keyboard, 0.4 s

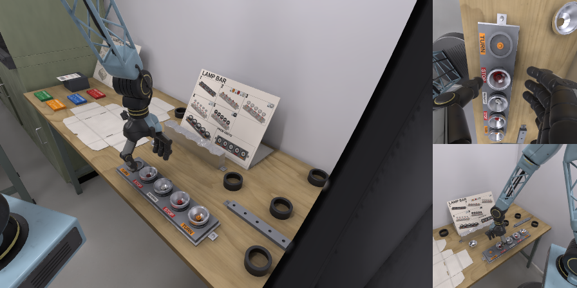R -216 543 664, 2 100 2, 67 -3 74, 87, tips 0 -58 176, 30 53 178, 0 53 178, -30 53 178. Camera 1487, 2 58 82, 100 -4 0

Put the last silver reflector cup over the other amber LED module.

> a2 r2 w39 q16 x2
